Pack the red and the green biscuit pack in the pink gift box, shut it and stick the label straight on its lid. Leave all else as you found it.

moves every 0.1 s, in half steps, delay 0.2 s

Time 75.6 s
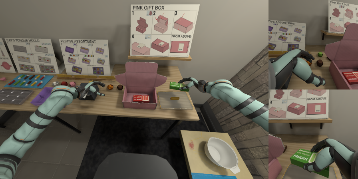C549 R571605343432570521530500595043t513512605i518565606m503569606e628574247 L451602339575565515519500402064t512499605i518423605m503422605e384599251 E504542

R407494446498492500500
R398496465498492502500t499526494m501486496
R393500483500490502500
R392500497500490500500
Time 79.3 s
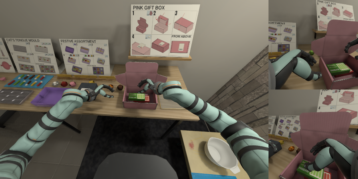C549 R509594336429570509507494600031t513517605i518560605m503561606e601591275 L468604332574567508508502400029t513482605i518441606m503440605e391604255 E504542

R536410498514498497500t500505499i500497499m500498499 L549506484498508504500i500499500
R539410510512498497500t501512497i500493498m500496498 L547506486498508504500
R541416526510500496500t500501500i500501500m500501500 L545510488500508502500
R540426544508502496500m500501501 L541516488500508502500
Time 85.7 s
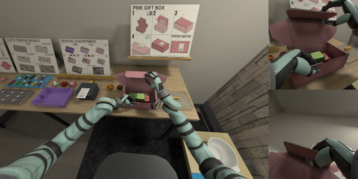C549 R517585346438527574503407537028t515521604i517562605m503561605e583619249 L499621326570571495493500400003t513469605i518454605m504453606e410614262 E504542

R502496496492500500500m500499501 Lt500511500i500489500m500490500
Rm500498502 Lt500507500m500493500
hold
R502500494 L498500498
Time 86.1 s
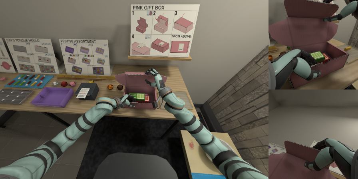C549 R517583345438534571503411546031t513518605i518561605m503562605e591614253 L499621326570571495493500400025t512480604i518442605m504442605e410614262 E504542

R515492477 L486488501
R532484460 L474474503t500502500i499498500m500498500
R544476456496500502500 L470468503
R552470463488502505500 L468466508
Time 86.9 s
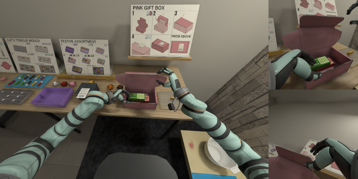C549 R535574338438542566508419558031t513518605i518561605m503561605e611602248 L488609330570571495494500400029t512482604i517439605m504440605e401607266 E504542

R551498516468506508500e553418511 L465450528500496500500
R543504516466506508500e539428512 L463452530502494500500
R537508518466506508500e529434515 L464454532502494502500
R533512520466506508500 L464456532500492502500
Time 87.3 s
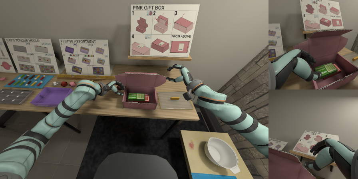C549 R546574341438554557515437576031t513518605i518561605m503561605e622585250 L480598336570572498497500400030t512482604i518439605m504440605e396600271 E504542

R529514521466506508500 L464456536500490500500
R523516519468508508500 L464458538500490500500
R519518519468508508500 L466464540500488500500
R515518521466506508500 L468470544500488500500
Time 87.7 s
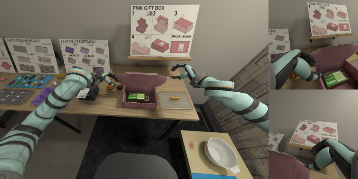C549 R552577346437564544522460589031t513518605i518561605m503561605e626573254 L472588344569572502504500400030t512482604i518439605m504440605e392592275 E504542

R513520521466506508500 L472480547500488500500
R507522520468506508500 L480492545500488500500
R499522518468508508500 L494504538502490500500
R493520514468506508500 L506512532502492500500
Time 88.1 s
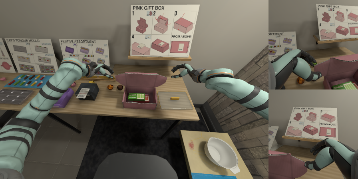C549 R555582351435570530528485595031t513518605i518561605m503561605e625566260 L465583355569572508513499401030t512482604i518439605m504440605e392587279 E504542

R494512506480504505500 L505510516500494500500
R498504500 L502504502
hold
hold
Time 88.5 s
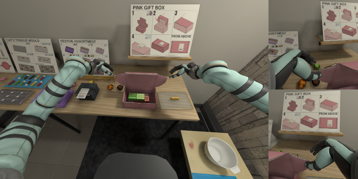C549 R554585353434572522531500595031t513518605i518561605m503561605e623564264 L466585359568572511517499401030t512482604i518439605m504440605e395588281 E504542

hold
hold
R500502500
hold
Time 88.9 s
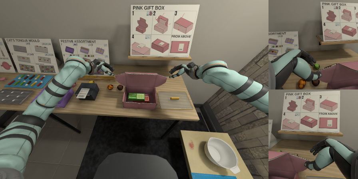C549 R554585353434572522531500595031t513518605i518561605m503561605e623565264 L466585359568572511517499401030t512482604i518439605m504440605e395588281 E504542

hold
hold
R486516503 L512516499
R472530509500498500500 L526530503
R471532511 L528532503e528526505
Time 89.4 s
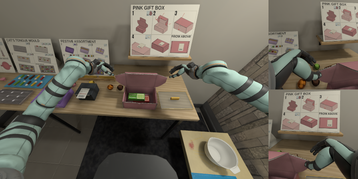C549 R553585353434572522531500595031t513518605i518561605m503561605e622566265 L466585359568572511517500401030t512482604i518439605m504440605e396589282 E504542

R474530509 L524528503500498500500
R476526507 L522526501
R480520503 L520520499
R488512501 L510512498
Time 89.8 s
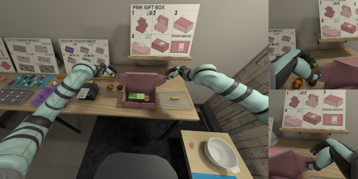C549 R547592355434572521530500595031t513518605i518561605m503561605e618571269 L472592360568572512517499402030t512482604i518439605m504440605e401593282 E504542

hold
L500502498
Rt500503500i500497500m500498500 L500502498t500497500i500502500m500503500
Rt500505500i500495500m500495500 Lt500495500i500504500m500505500
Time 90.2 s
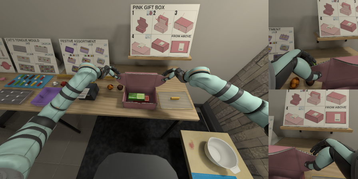C549 R545594356434572521530500595030t513518605i518560605m503561605e617573270 L474594361568572512518499402029t512481604i518440605m504440605e402594282 E504542

Rt500505500i500495500 Li500504500m500505500
Rt500505500i500495500m500495500 Lt500496500i500504500m500505500
Rt500504500i500495500m500495500 Lt500496500i500504500m500505500
Rt500504500i500495500m500495500 Li500504500m500505500
Rt500505500i500495500m500495500 Lt500496500i500504500m500505500
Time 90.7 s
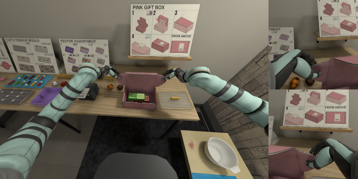C549 R545594356434572521530500595019t513524605i518555605m504555605e617573270 L474594361568572512518499402019t513476604i517444605m504446605e402594282 E504542

Rt500505500i500495500m500495500 Lt500496500i500504500m500505500
Rt500505500i500494500m500495500 Lt500496500i500505500m500505500
Rt500505500i500494500m500495500 Lt500496500i500505500m500506500
Rt500505500i500494500m500495500 Lt500496500i500505500m500506500
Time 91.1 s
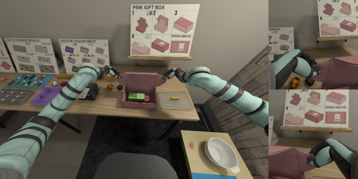C549 R545594356434572521530500595007t513529605i518549606m504549605e617573270 L474594361568572512518499402009t513472604i517449605m504452606e402594282 E504542

Rt500502500m500497500 Lt500496500i500505500m500501499
Rt501512495i499492496m500496497 Lt500501500i500505500m500500499
Rt503524488i498485492m500493495 Lt501493498i500503499m500505498
Rt504532481i498481488m501490493 Lt502482493i499510495m500510496
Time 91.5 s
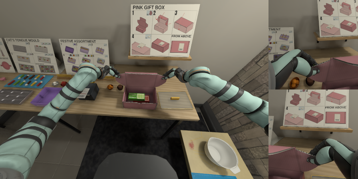C549 R545594356434572521530500595000t513532605i518543606m503546606e617573270 L474594361568572512518500402002t513470605i518455606m503454606e402594282 E504542

Rt505530483i498481489m501490495 Lt504471485i499516490m501513493
R500500496500502500500i498480489m501489495 L500500496500498500500t504469483i499517490m501513493
R498500490500514500500 L500502490502486498500m502513493
R495502484502528502500m500489494 L501502482502472498500
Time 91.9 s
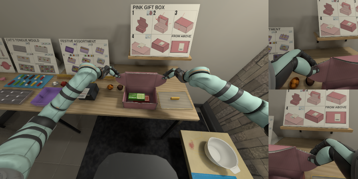C549 R545594356434572521531500595000t513535604i518543605m504546605e617573270 L474594361568572512518499402000t512467604i517458604m502456606e402595282 E504542

R491502478502532504500 L503502476500468496500
R487502477502534504500 L509502474502468496500m499514492
R481502475504534504500 L513502473502466496500
R473504475504532506500m498487493e471532517 L517502471502466494500
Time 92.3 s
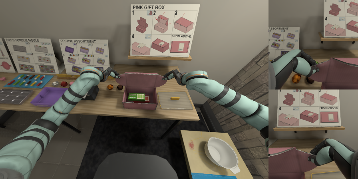C549 R544594353439570537552500585000t511535603i517543605m506546605e615578269 L475594357565571528540500408000t512466604i517458604m505456606e406600280 E504542

R467504476504532506500e459538524 L524504469504468492500
R463504478504532506500i498478488e441558523 L531504470504468492500
R459504480506532506500e423576518 L533502472504468494500i499519489m500512493
R457506480508530506500t506521490i499483491m499489494e411580512 L535504472506470494500t501477489i500515492m500509495
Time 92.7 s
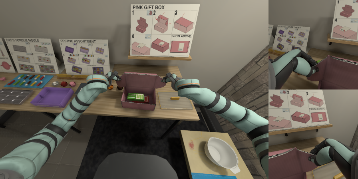C549 R540594348448567554572500569000t511536603i517544605m506547605e607588272 L478594352558567546562500422000t515467604i517456604m504458605e416608277 E504542

R455508482508520506500t501507497i499493497m499497499e416572502 L539508470508480492500t499492497i500506497m500503498
R457510482510512504500t497501499i499499499m500503501e432556493 L537510472508490492500t499500500i501500500m500499500
R469508487t496501499i500499500m500504501e460530496 L527508483506498496500t498501500i501500500
Rt496501499i500498499m501503500 L516506493t497501499i501502499m500500499
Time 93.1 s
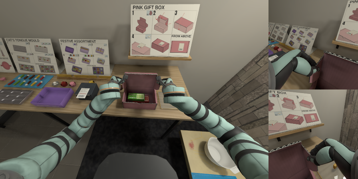C549 R534594345456562565582499557001t515533604i517547606m505545604e591603271 L483594348551562559575501434000t517468604i516453605m504456605e428613274 E504542

Rt496500499i500497499m501503500 Lt497501499i500502499m500499499
Ri500497498 L506504500t496501499m501498499
Rt496501498m500501500 Li500504498
Rt496501498i500496498 Lt496500499
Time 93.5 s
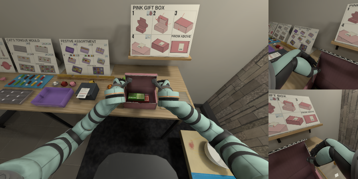C549 R532595344457560567583498555008t514530604i517551607m506550605e589605271 L486595347552560561575502434008t517471604i516448606m504454605e429614275 E504542

Rt496502499i500495498 Li501505498
R493514488502496500500t498498500i501496498m499500500e499510486 L501514488502504500500t496501500i502502499m499499500
R493528472506496500500t500501500i501495498m498499499e502524464 L501528472506504500500t497497500i501503499m499500500
R492538466508494500500t502506499i501492498m498498499e506528456 L500536466508506498500t498493498i500506498m499502499
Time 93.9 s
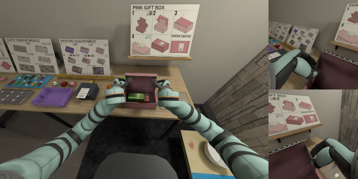C549 R532596343456560567583498556009t512529603i517552605m506550605e589606269 L486596346552560561575502434010t515473604i517448605m505452605e428614273 E504542

R493542470510494498500t501509498i500490498m499497499e508526454 L499542470508506498500t500490497i500508498m499503499
R495546476508494498500e508522454 L499546478508506500500e470512461
R495548482508494500500i499490497e508518454 L499548482508506500500e472510461
R497548484508494500500t499503499i499491497m500501500e508516456 L497548484508506500500e470508465
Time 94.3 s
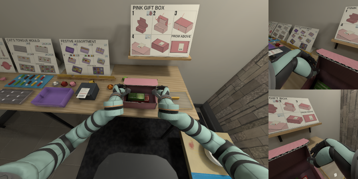C549 R532603337455555570582493557006t514532603i518553606m504547604e591612259 L485603340554555564573506432006t515469603i518446605m503454604e421617266 E504542

R501548486508494498500t499501499i499492497e508514458 L495548486508506500500e476508463
R500536490t499500500i500494498e507508472 L498534492e485506475
Rt499502500e502502490 L502516496502504500500e494502492
Rt500505499i500494498
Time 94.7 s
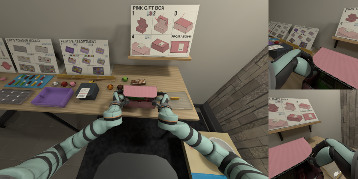C549 R532612334454551572580489559007t514530604i518551605m504548604e593615250 L484612337555552565572510431005t514469603i518447605m503454604e416619258 E504542

R498504500
Rt500502499i500498499
Rt500499500i500501500
Rt500498500i500501500m500501500
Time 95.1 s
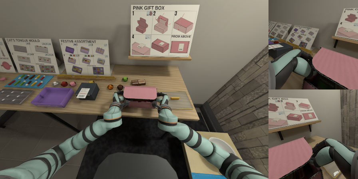C549 R532612334454552572580489559007t514530604i518551605m504548604e593615250 L484612337556551565571511431005t514469603i518447605m503455604e416619258 E504542

R498504500500498500500t500497500i500502500m500503500
Rt500497500i500502500m500503500
Rt500495500i500505500m500506500
Rt499494501i500507500m500507501
Rt499494501i500506500
